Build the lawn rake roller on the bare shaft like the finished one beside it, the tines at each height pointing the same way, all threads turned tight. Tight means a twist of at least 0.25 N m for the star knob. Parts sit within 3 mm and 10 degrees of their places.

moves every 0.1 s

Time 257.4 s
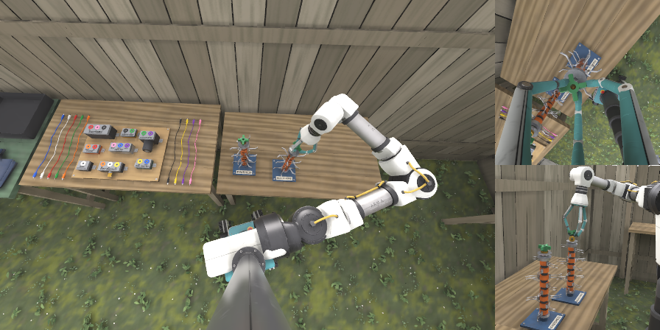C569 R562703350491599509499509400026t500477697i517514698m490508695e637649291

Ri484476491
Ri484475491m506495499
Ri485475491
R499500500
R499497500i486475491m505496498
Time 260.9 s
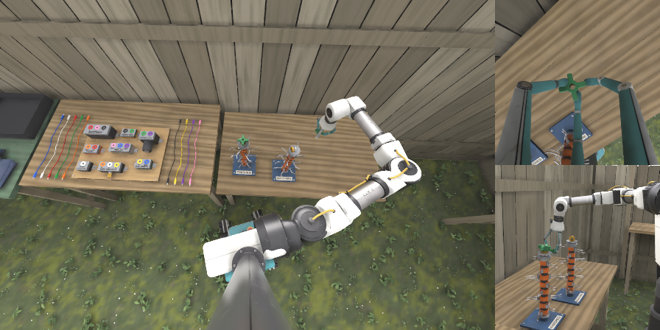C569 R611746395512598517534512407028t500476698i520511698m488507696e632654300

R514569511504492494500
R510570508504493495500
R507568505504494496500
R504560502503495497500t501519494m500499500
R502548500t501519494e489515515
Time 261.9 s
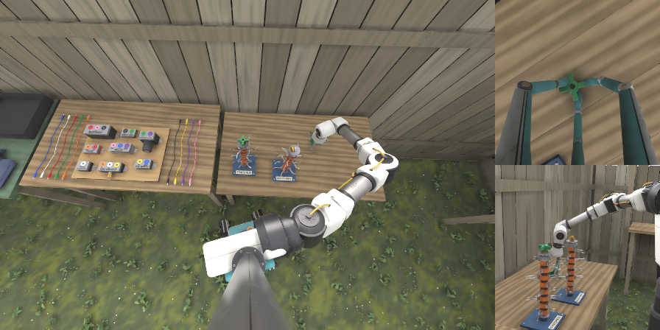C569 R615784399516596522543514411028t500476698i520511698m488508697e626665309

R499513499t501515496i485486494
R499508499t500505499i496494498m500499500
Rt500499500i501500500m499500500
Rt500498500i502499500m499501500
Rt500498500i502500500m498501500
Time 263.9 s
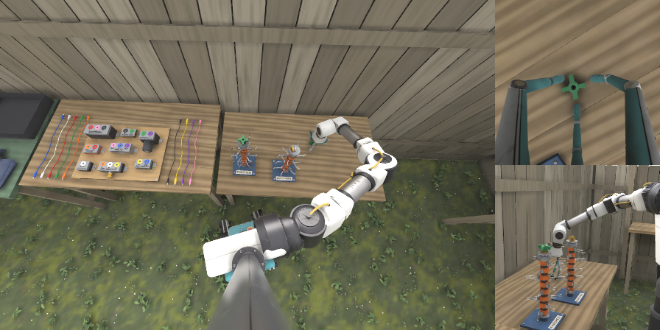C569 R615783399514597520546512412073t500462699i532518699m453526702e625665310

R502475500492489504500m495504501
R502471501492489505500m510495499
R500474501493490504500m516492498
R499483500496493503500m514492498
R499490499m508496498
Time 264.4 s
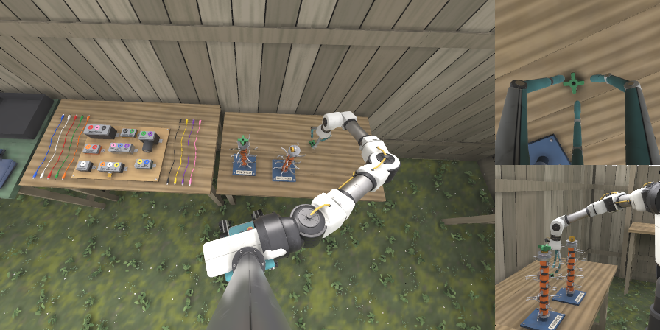C569 R615775399507599513556507418064t500462699i532518699m464520700e626664310

Rm503498499
hold
hold
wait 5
R498485498499497500500t500505500i495497500m505498500
R496470496499493500500t500511500i490494500m510495500
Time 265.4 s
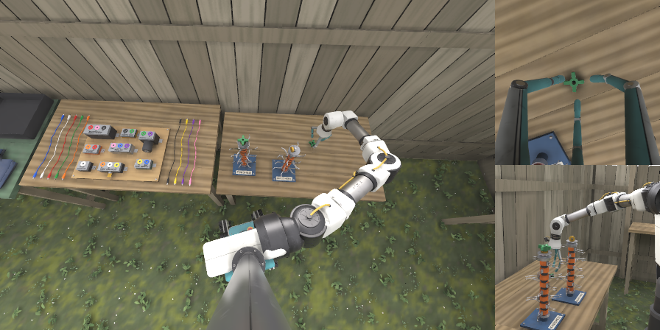C569 R615772399506599512559507419057t500465699i530517700m470518699e626663309

R492451492499488500500t500512500i490494500m510494500
R487439488498484500500t500501500i499499500m501499500
R481432483498480501500t500506499i492495498m508495498
R476431479497477501500t500502500i498499500m502499500
R473432476497476501500t500504500i496498500m504498500
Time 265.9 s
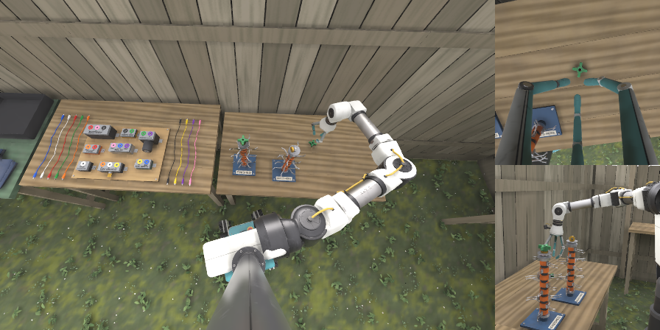C569 R608749394502599511576505436034t500476699i520511699m480512699e631657302

R470434473497475500500t500502500i497499500m503499500
R467437472497474500500t500511497i486492496m514492496
R466439471496474500500t500502500i498499500m502499500
R464442470496474500500t500498501i504502501m497502501
R463444469496474500500m492504503
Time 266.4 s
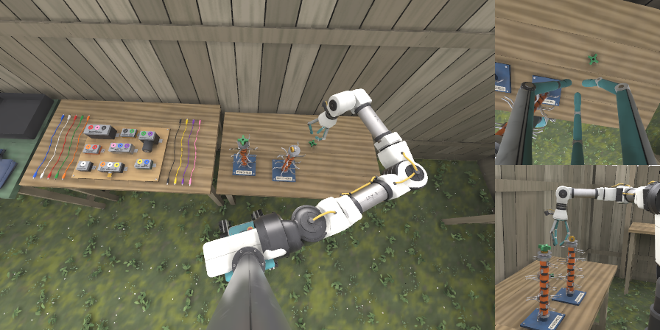C569 R596725383499600508594503466028t500478699i517510699m483510699e634652297

R461446467496474499500
R459446466497474499500
R457448464497474499500
R456449463497474499500
R454452461497475499500
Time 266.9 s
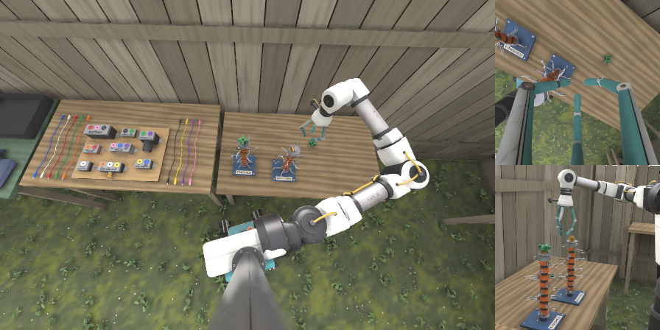C569 R579705369498600504600501501032t500478699i519511699m480511700e633650298

R452455459497476498500
R448461457497478498500
R448470456497480498500
R456488463498485499500
R468505472
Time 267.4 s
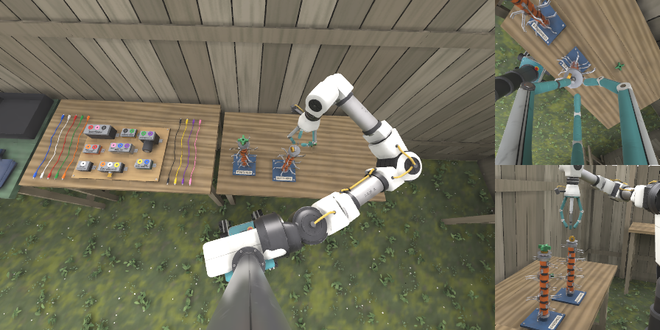C569 R561693354501600501596499528032t500478699i519511699m480511700e630649306

R482511483499496500500
hold
Re504495493
hold
hold
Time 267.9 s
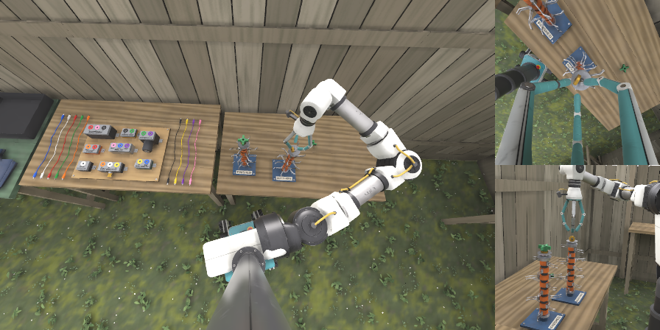C569 R558696351500600500595500530032t500478699i519511699m480511700e629648306

hold
hold
R499499499
R499500498
R499505499
R499512499
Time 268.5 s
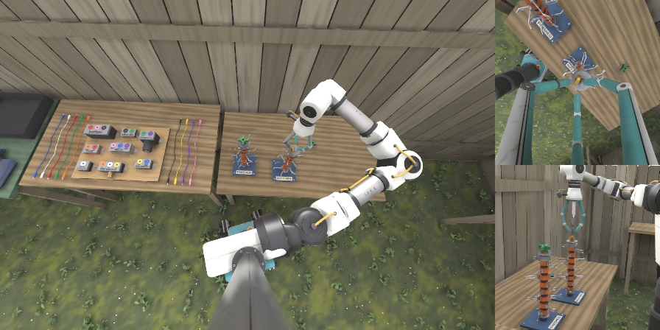C569 R558697351500600500595500530032t500478699i519511699m480511700e630648306

R499517500500501500500
R499520499
R499520499
R499518499t500502500i498499500m503499500
R499513499t500505500i497498500m505497500
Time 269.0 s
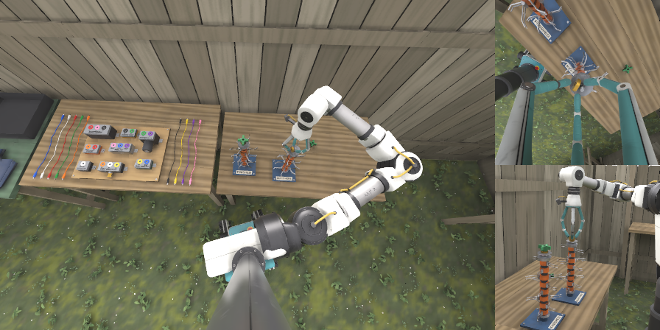C569 R558704351500600500596500529031t500478699i519511699m481511700e630649305

Ri497498500
Rt500505500i497498500m505497500
R499500498t500505500i497498500m505497500
Ri497498500m505497500
Rt500505500i497498501m505497500
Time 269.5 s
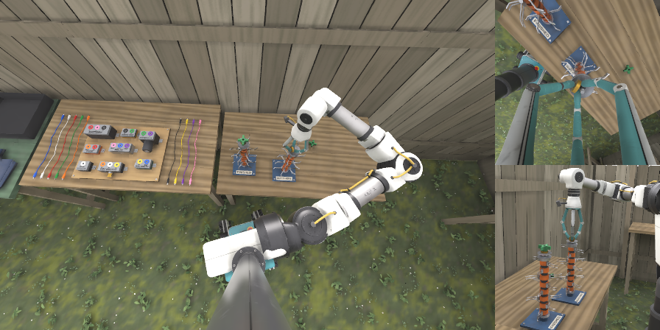C569 R558706351500600500596500529015t500486699i514508699m489506700e630650304

Rt500504500i497498500m505497499
Rt500505500i496498500m505497500
R499498499t500499500i495498500m501500500
R499494499t500499500i496498500
R499488499i496497500
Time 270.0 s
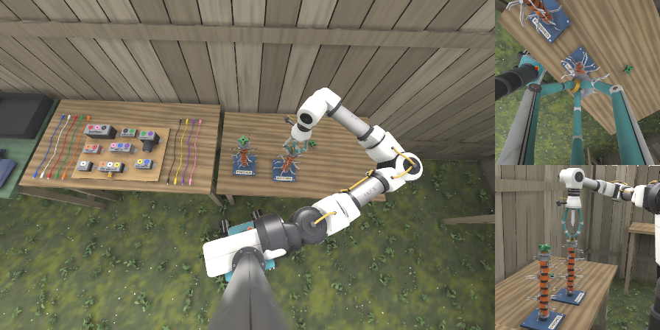C569 R558706351500600500596500529008t500488700i508505700m492505700e630650304

R499484499i496497500
R499482498i496497500
R499481498t500502499i498499499m503498499
R500482499t500507498i494496497m508495497
R508484501t500509496i491494495m511494495
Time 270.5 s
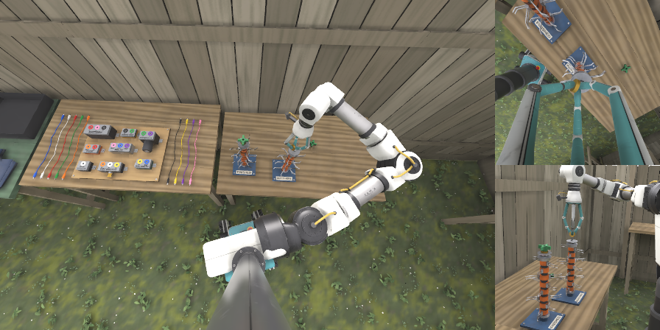C569 R558700351500600500596500529004t500488699i505504699m494504699e630649305

R520487503500501500500t500509497
R537495506499502502500i491494496m509494496
R551504508499503503500
R559516510499504505500
R562526510499505507500
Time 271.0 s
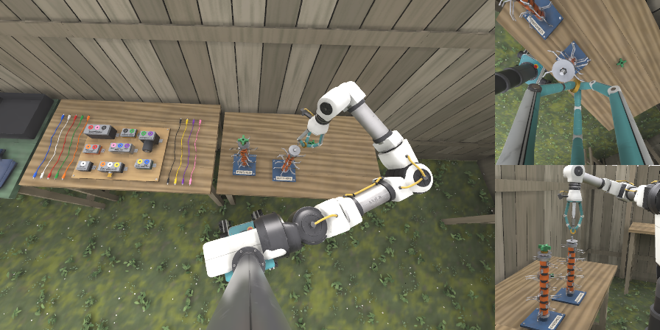C569 R574700355496600498596504526002t500490699i504503699m495504699e635649295

R559535510498507508500
R556542509498508509500e514504457
R551548508499508510500e510504464
R547552507499508510500t500508498i490493496m509494496e508504470
R543556506499509510500m510494496e506503478
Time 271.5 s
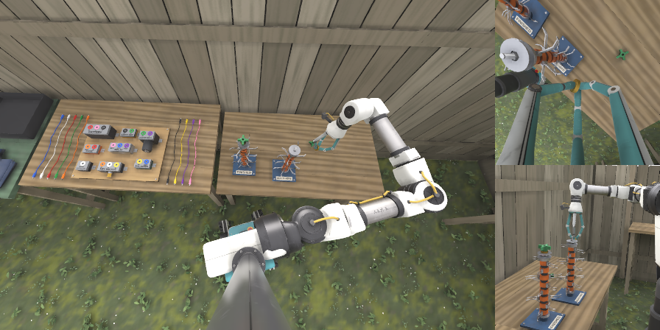C569 R592715358484599496597517517002t500490699i504503699m495504699e640649279

R539559505499509511500t500509497i490493495e504502484
R535562504500509511500t500510496i489492494m511493495e502503491
R532563503500509511500t500511496i487492494m512492494
R528565502500509511500
R525566502500509510500
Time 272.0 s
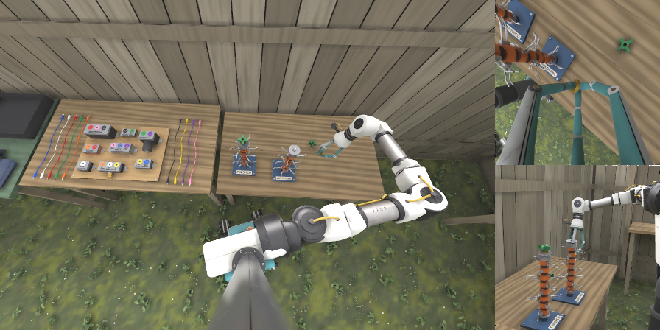C569 R606743361467594498594534504001t500490699i504504699m495504699e640651276

R521567501501509510500
R518568501501509509500
R516568500501508509500
R513567500501507508500
R510558499502505505500
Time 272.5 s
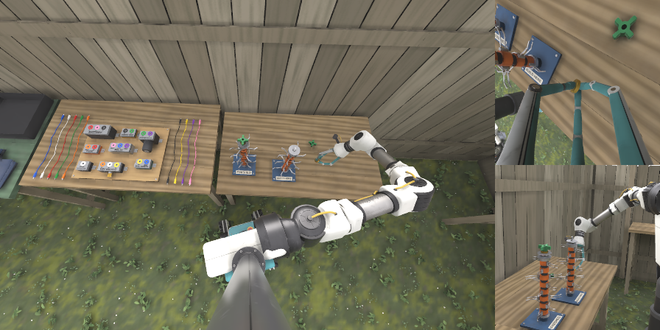C569 R611767362455589501589545495001t500490699i504504699m495504699e638655284

R507546499
R503528498501502500500
R501514498
hold
hold
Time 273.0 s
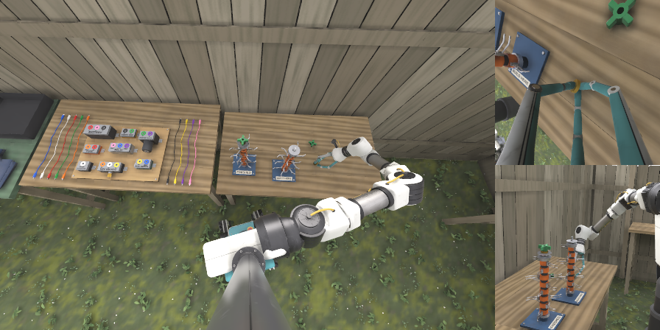C569 R613780362453588503588547492001t500490699i504504699m495504699e636658289

hold
hold
hold
hold
R498497500
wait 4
R499503498
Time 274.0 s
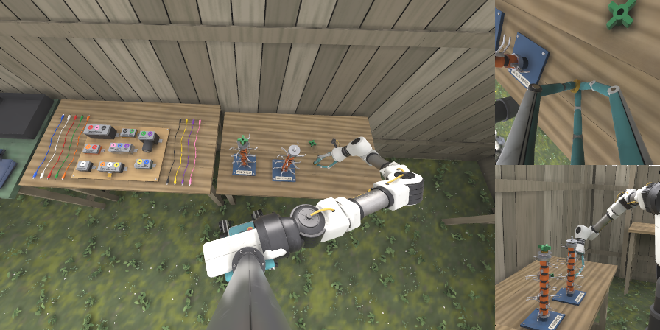C569 R613780362453588503588547492001t500490699i504504699m495504699e636658289

R499508498
R499513498
R499513499t500510497i488492495m512492495
R499509499t500503498i496496497m505496497
Rt500491500i509504500m491504500
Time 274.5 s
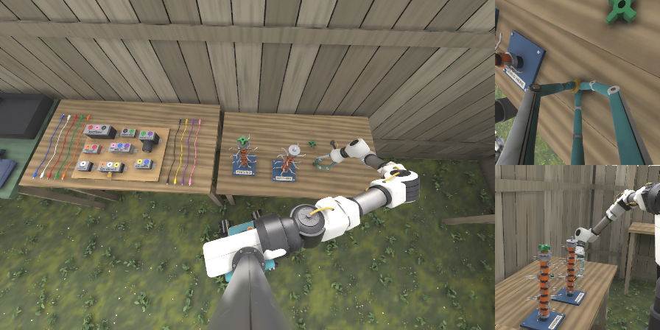C569 R613784362453588503588547492001t500490699i504504699m495504699e635660292

Rt500483501i519509501m482509501
Rt500483501i519510501m482510501
Rt500490501
Rt500498500
hold
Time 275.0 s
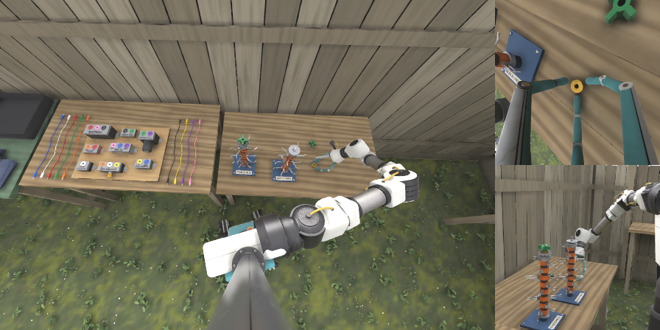C569 R613785362453588503588547492041t500473699i523513699m476514699e635660292

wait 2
R499496499
R499493499i501501500
R499490499
R499488498
R499487498
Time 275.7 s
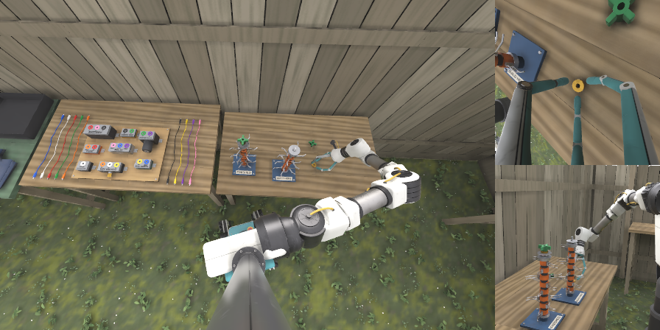C569 R613782362454588504588547492042t500473699i524514699m476514699e636659291

R498487498500499497500
R496487499499499493500
R495485499499497487500
R495483499499497482500
R495482499499496478500
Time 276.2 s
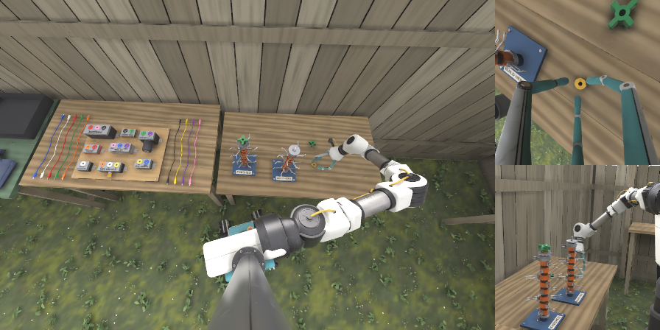C569 R612778361466594501594534495042t500473699i524514699m476514699e637656287

R495482500499496477500
R496483501500496476500
R496485501500496477500
R498494500500497481500
R499503500500498486500
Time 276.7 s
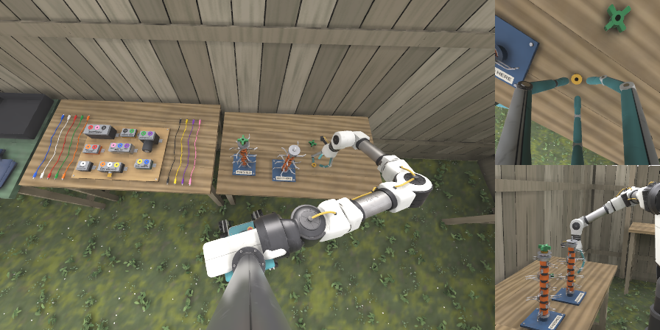C569 R613774362495600500600505499042t500473699i524514699m476514699e637655287

R499507500
R499505500500499496500
hold
hold
hold
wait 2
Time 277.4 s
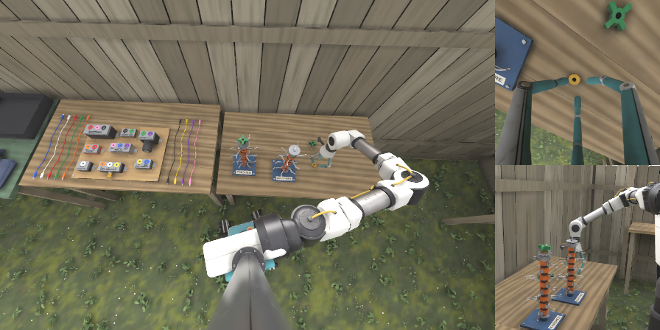C569 R614776362500600500600500500042t500473699i524514699m476514699e637655289

R500499498
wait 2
R497505498
R495512498
R493519497
R494523497
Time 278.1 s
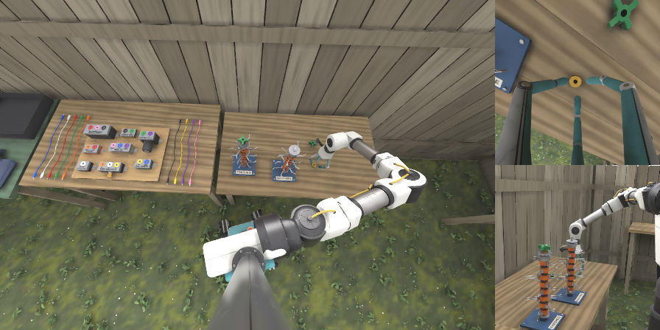C569 R612780362500600500600500500042t500473699i524514699m476514699e636656291

R495524497
R496521498t500502500i498499500m502499500
R498514498t500508500i493496500m507496500
R499507498t500502500i499499500m501499500
R499502498t500505499i494496499m506496499
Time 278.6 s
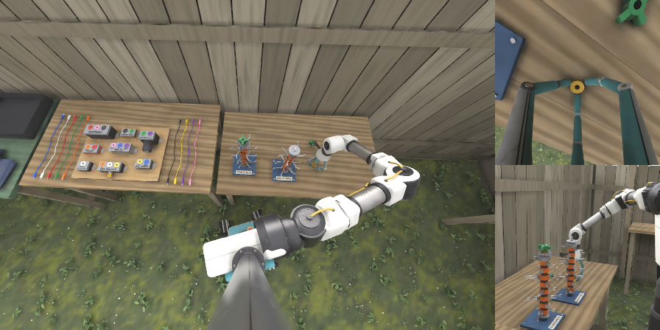C569 R612787361500600500600500500033t500478699i521512699m480511699e635658294

Rt500509498i488493497m511493497
Rt500512497i485491496m514492496
hold
Ri488493496m512494496
Rt500508498
R499499498
R498489498
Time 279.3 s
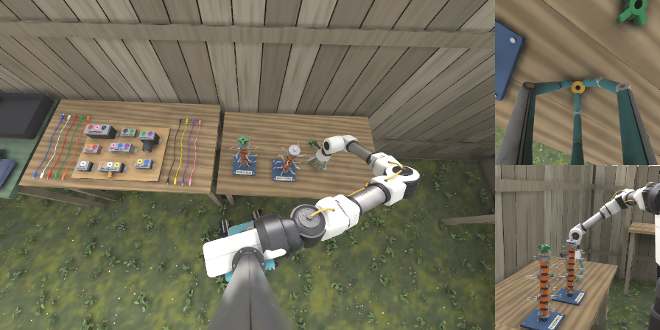C569 R612787361500600500600500500024t500482698i516509698m484509698e635658295

R498476498
R495457498
R493443497
R489434496
R487430496
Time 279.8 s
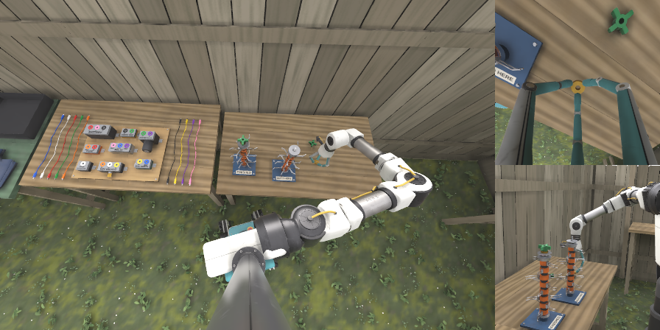C569 R609769361500600500600500500024t500482698i516509698m484509698e637654288

R484430495
R483430494
R480430493
R478431493i488495497m511493497
R476432493
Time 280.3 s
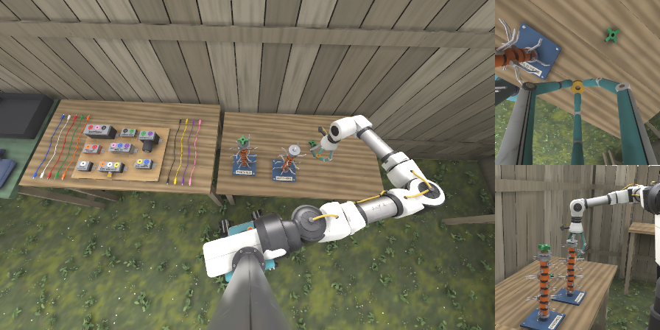C569 R602742359500600501600500500024t500482698i516510698m484509698e640651280

R474433492
R472434491e501500501
R470435491e499501507
R466436490i489493496m513493496e497501511
R463438489
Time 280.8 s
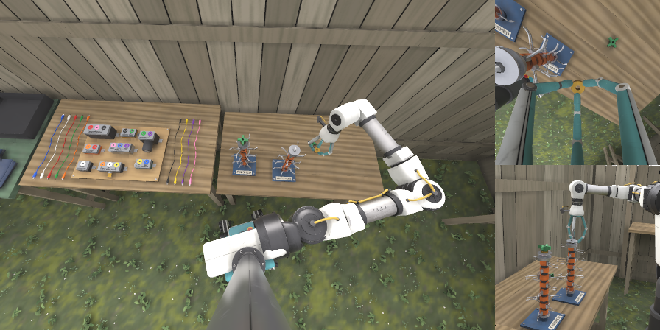C569 R591716356500600500600500500024t500482698i516510699m484509699e639650281

R459443487
R454448486
R447460485
R442472484
R447488485
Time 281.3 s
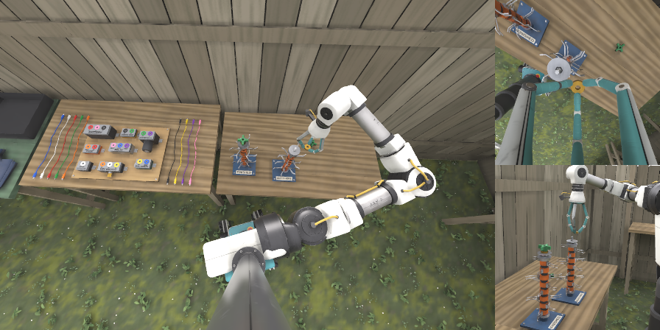C569 R571700351500600500600500500024t500482698i516509699m484509699e636649292

R457500487
R473504491
R485503494
hold
hold
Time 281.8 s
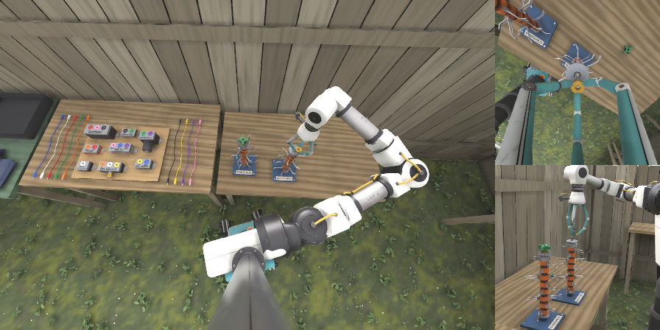C569 R563701348500600500600500500024t500482698i516509699m484509699e633649299

hold
hold
R495501505
R491502511
R491502511
Ri488495496m512494495
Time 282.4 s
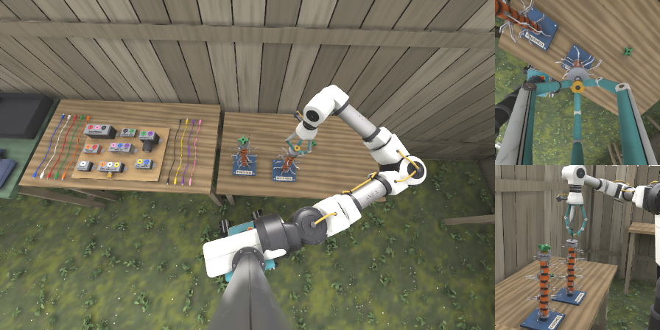C569 R561702351500600500600500500024t500482698i516509699m484509699e632649302

R497499502
hold
hold
R499504499
R499510499
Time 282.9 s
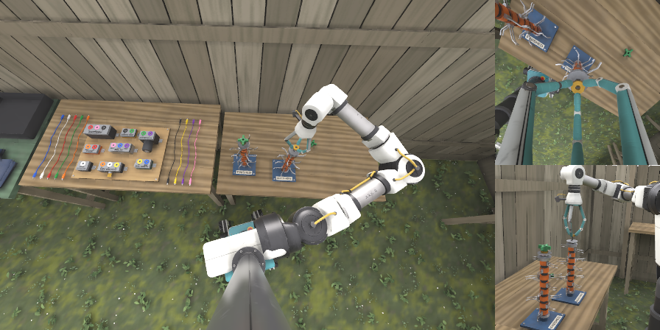C569 R561702352500600500600500500024t500482698i516510699m484509698e631649302

R499514499
R499515499
R499511499
R499506498
R499502498
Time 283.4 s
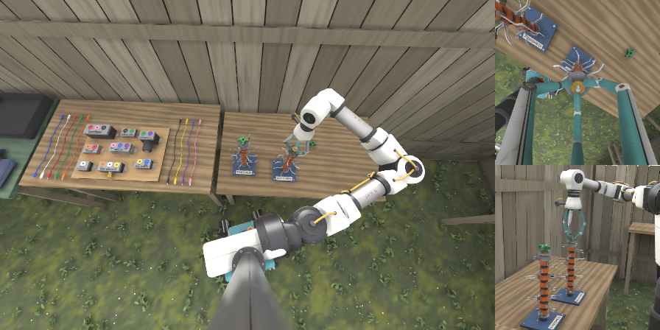C569 R561707352500600500600500500024t500482698i516510699m484509698e632650302

hold
hold
Rt500506499i491495497m510495497
Rt500502499i497498499m503498499
Rt500499500i501500500m499500500
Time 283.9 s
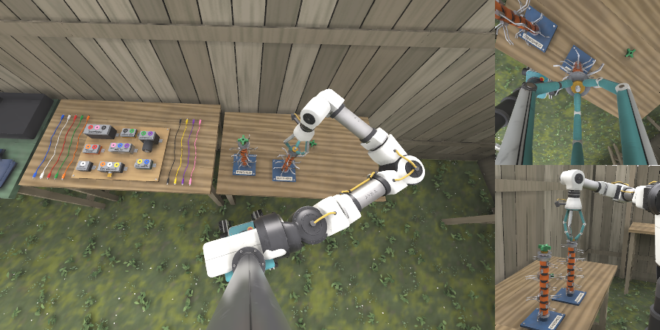C569 R561707352500600500600500500025t500482699i516510699m484509698e632650302

Rt500499500i501501500m499501500
Rt500498500i501501500m499501500
Rt500498500i502501500m498501500
Rt500495500i504503500m496502500
Rt500495500i505503500m495503500
Rt500495501m496502501
